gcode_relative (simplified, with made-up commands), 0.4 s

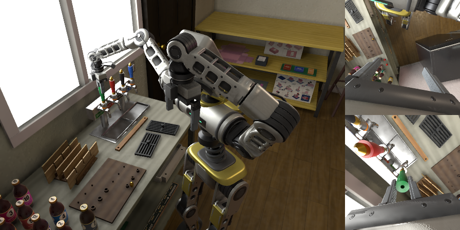R 243 -675 319, 0 0 -100, -3 100 -1, 29. L 280 136 643, 0 0 -100, 0 100 0, 110. Base. Camera 665 661 1124, -45 -67 -59, -82 57 -1

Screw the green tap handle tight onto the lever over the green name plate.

T1 G91 G1 X0.2 Y-0.5 Z0.0 A0.1 B0.0 C-22.9 S43.6
